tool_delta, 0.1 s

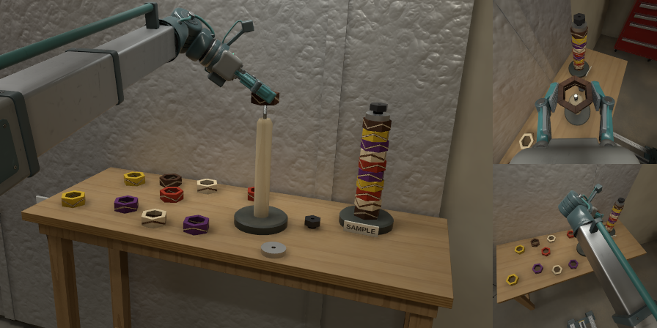R 49 189 1083, 81 57 11, 13 0 -99, 54. Camera 506, 1 31 95, 100 -3 0

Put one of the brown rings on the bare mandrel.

R470501522500500500491
